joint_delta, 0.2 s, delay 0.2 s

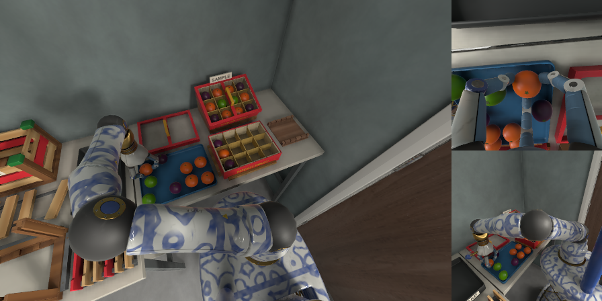R joints -86 62 -70 91 60 72 34, 425 354 35, 0 0 -100, 87 -49 0, 44, tips 0 -30 146, 26 15 146, -26 15 145. Torso joints 479. Base. Head -16 56. Camera 8 132 671, 54 -15 -83, -27 -96 0

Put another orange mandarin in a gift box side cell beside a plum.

R491466458486467548504485t500506498i492495497m507496498 B500500500
